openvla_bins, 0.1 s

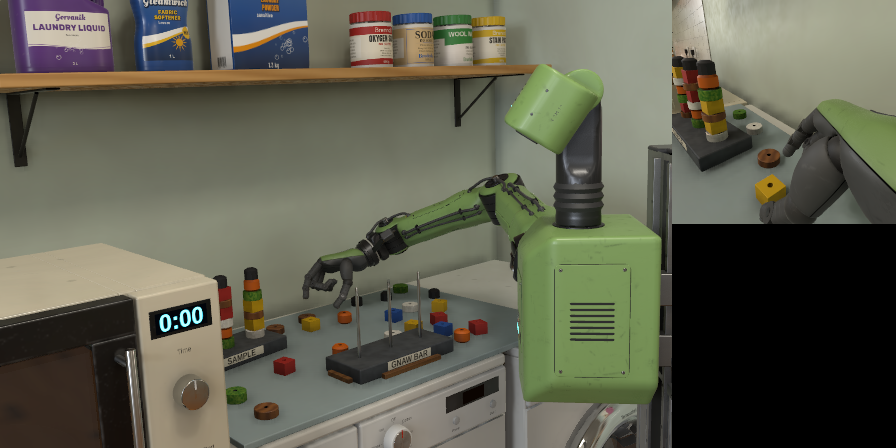R -31 163 1629, -32 86 -39, -94 -26 20, 37, tips 15 11 124, 15 82 125, 6 44 74, -10 40 66. Base. Camera 508, -5 -98 -17

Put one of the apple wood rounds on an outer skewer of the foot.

128 128 128 128 128 128 97 128 128 128 128 128 128 128 128 128 128 128 128 128 128 131
